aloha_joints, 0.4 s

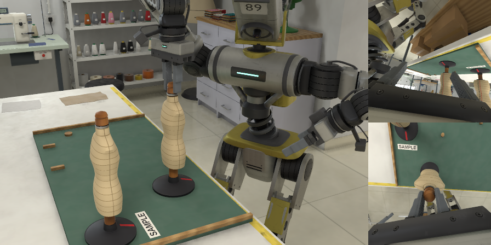R joints 145 14 -124 83 -35 87 63, 419 -62 303, 0 0 -100, -23 -97 0, 25. L joints 92 101 -87 134 -45 68 -63, 264 222 158, 1 -74 -67, 100 1 1, 105. Torso joints 383. Base. Camera 1236 532 613, -77 -52 -38, -56 83 0
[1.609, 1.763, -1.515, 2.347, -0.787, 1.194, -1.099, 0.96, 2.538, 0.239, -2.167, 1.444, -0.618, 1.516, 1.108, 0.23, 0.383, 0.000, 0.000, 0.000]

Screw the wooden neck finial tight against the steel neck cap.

[1.609, 1.763, -1.514, 2.346, -0.787, 1.194, -1.099, 0.96, 2.552, 0.230, -2.191, 1.447, -0.599, 1.503, 1.215, 0.00, 0.383, 0.000, 0.000, 0.000]
